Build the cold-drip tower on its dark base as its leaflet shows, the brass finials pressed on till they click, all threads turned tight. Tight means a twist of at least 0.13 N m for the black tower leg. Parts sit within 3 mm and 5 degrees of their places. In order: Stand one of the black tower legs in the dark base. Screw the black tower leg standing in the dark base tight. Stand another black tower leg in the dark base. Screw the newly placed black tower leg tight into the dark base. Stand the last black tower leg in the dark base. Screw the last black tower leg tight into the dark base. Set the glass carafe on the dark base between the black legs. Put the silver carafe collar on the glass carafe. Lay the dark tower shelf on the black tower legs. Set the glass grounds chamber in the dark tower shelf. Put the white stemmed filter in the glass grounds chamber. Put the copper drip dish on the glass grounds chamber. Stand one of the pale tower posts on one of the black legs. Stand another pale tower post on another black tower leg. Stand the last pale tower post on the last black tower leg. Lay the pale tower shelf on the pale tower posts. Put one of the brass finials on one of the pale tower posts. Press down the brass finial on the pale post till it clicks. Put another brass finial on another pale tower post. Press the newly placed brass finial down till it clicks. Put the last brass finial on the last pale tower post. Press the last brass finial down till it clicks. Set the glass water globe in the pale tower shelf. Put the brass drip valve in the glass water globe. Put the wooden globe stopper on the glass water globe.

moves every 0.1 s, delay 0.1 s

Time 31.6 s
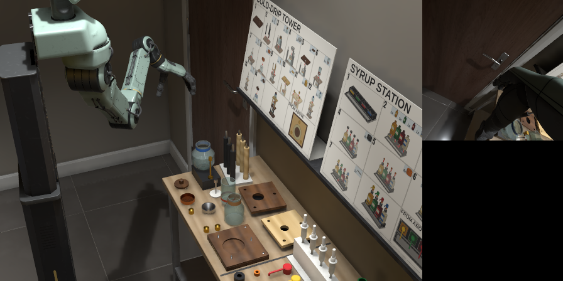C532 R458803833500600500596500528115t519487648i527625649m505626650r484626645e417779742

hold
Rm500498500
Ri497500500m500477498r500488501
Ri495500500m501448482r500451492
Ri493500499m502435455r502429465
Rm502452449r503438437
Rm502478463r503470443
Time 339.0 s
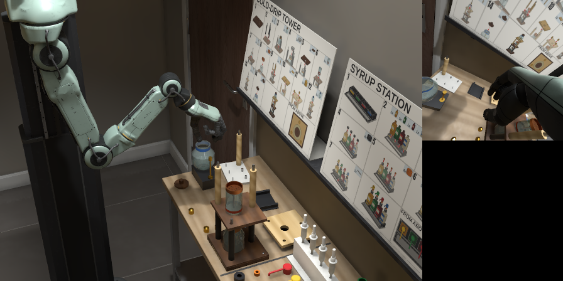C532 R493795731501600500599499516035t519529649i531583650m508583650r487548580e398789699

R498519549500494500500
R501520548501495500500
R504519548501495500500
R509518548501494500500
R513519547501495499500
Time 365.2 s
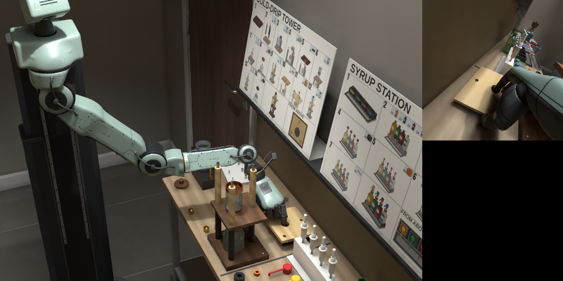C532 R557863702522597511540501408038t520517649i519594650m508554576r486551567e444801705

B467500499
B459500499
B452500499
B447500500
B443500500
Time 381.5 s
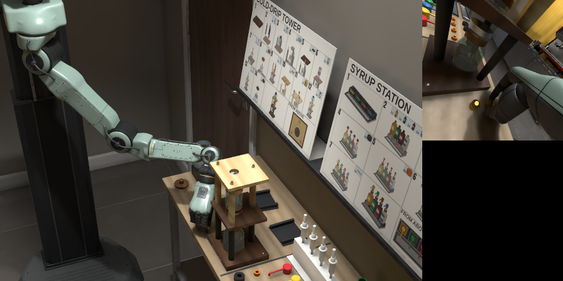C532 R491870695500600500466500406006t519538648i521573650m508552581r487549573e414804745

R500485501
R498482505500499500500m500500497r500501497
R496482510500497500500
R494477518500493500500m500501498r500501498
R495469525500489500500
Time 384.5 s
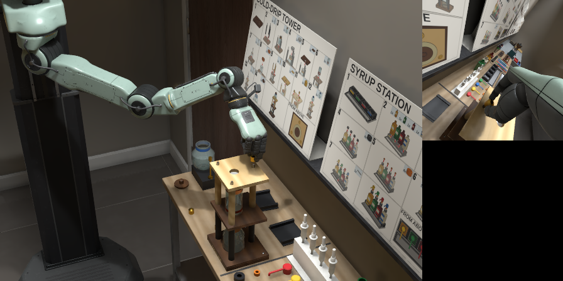C532 R532779676500600500547500412007t519538648i521573650m508554576r487551567e440757727

hold
hold
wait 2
R500503500
R500506499
R500507499
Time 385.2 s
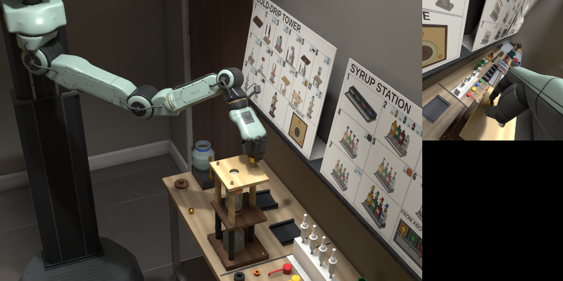C532 R532780676500600500547500412007t519538648i521573650m508554576r487551567e439758727

R500506499
R500506499t502510498
R499505500
R499505500
R500505500
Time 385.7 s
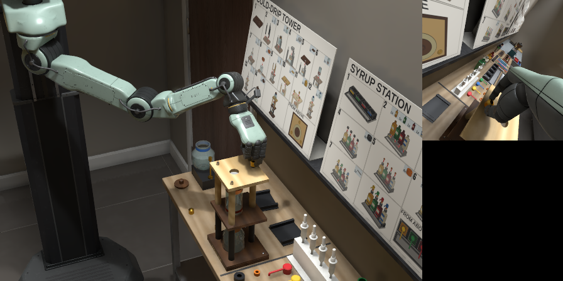C532 R531783675500600500547500412006t520538649i521573650m508554576r487551567e439759727

R500503500
hold
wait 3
R500500500t500505499i500495499
Rt500499500i500499500
Ri500501500
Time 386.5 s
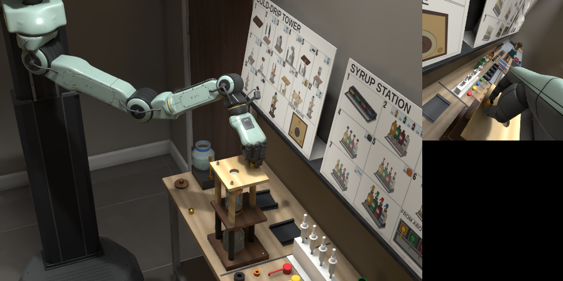C532 R532784675500600500547500412007t520538649i521573650m508554576r487551567e439760727

Rt500499500
Ri500501500
Rt500499500i500501500
Rt500496500i499504500
hold
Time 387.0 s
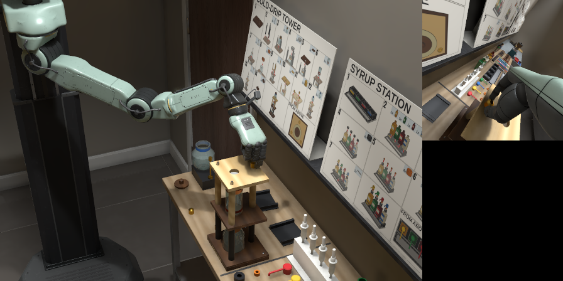C532 R532784675500600500547500412009t520536649i521575650m508554576r487551567e439760727

Rm500500502r500499502
Rt500499500i500501500m500499506r500499506
Ri500501500m500499505r500497508
Rm500499509r500498508
Rm500500505r500499506
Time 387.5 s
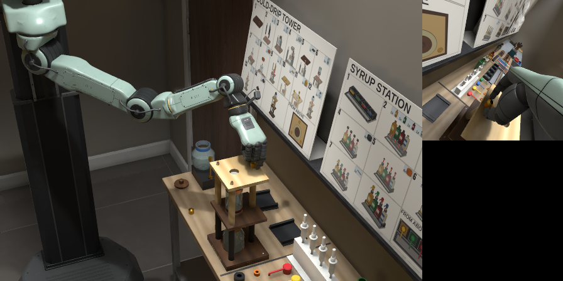C532 R532784675500600500547500412015t520532649i520579650m508553580r487550572e439760727

Rm499501505r500500504
Rm499500503
R500496500m500500503
R500491500r500500501
R499488501m500500502
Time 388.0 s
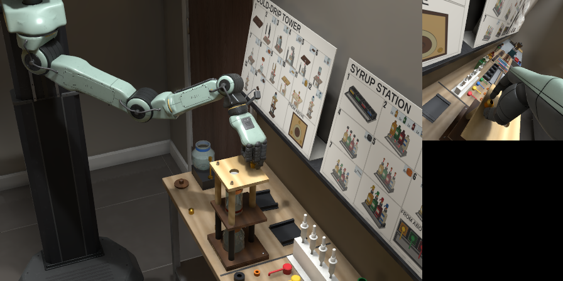C532 R532784675500600500547500412015t520532649i520580650m508552587r487548579e439760727

R499489501
R499492501
hold
R500499500
hold
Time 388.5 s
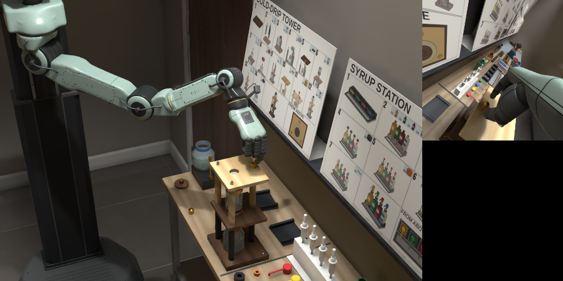C532 R531779676500600500547500412015t520532649i520580650m508552589r487548580e439758727

hold
Rt500504500i500496500
Rt499505500i500495500
Rt499505500i500495500
Rt500505500i501495500
Rt500505500i500495500
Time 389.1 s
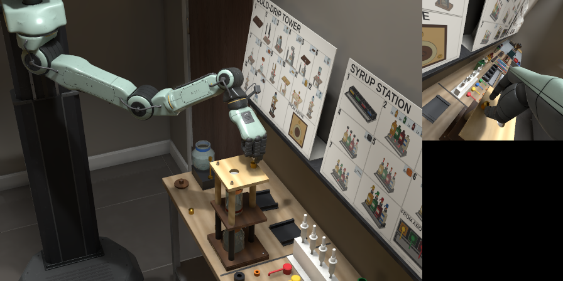C532 R531779676500600500547500412008t519537649i521575650m508552589r487548580e439758727

Rt500505500i500495500
Rt500505500i501495500
Rt500505500i501494500
Rt500505500i501495500
Rt500505500i500494500
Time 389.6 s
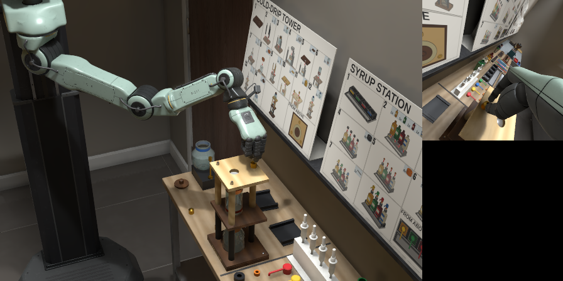C532 R531779676500600500547500412000t520544649i522567651m508552589r487548580e439758727

Rt500505500
Rt500503499i500496499
Rt500508497i501492497m500500498r500500498
Rt500506498i501493498m500500496r500500496
Rt500505499i501495499
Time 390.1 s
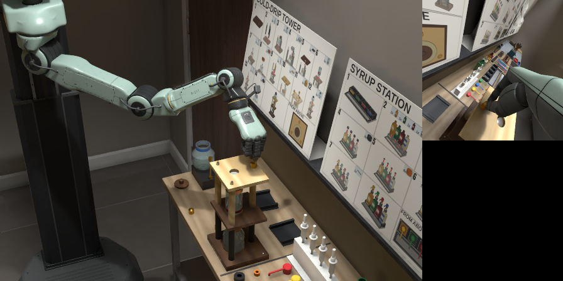C532 R531779676500600500547500412000t519548648i522563650m508552588r487548579e439758727

Rm500500496r500500496
Rm500500497r500501497
R500501500t500504499i500497499m500500499r500501499
R500505500t500503499i500498500m500500502r500500502
R500507500i500499500m500500503
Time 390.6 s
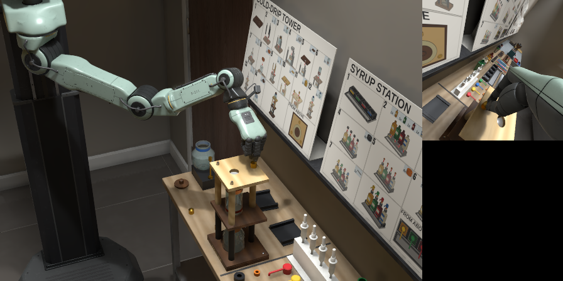C532 R531780676500600500547500412000t519548649i522562650m508552583r487549574e439758727

R500508500m500500503r500499503
R499509500t501508498i501494498m500500501r500500501
R499512500t501509497i502492497m500500498r500501498
R500513500i501491497m500500497
Rm500500496r500500497
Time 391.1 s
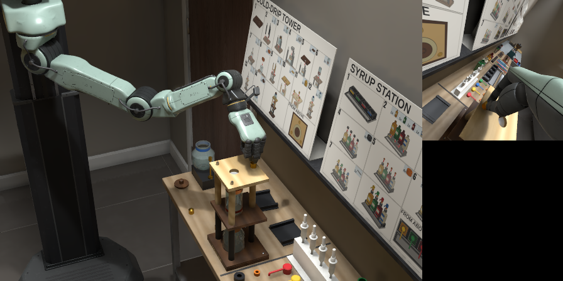C532 R531781676501600499547499412000t519548649i523563650m508552585r487549576e439759727

Rr500500498
Rr500500498
Rt501511497m500501498r500501498
R500507500t501508498i501495499m500500499r500500499
R500499500t501498499i500505500m500500503r500499503
R500491501t501485500i498517501m500500507r500499506
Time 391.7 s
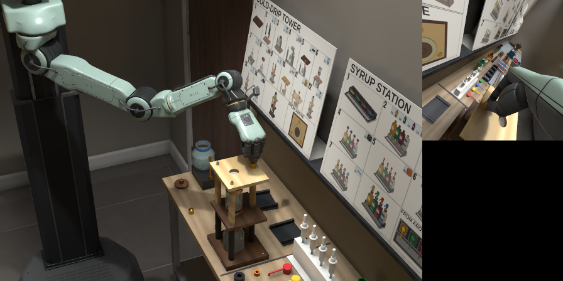C532 R531781676501600499547499412000t519548649i522562650m508553581r487550572e439759727

R499483502t500484500i497520501m500500507r500499507
R494482510500497500500t500485500i497518500m500500505
R488488522500493500500i499509499
R483498531500490500500i500503499
R481505537500489501500
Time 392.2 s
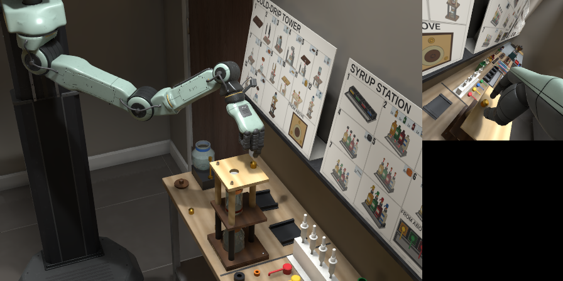C532 R529775681501600500552500414017t519531649i520582651m508552589r487548579e439761729

R479511540500488501500
R477516542500486501500
R475520542500484502500
R476526541500484502500
R477532536500484503500
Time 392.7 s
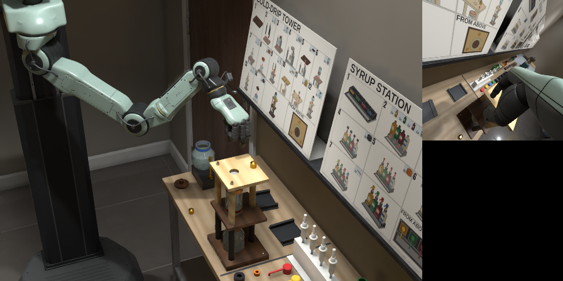C532 R517781702501600498572498430019t520530649i520582650m508552589r487548580e431782738

R478539530499483503500
R480544523498483503500
R483549514498483503500
R487552505498484502500
R491553496497485502500
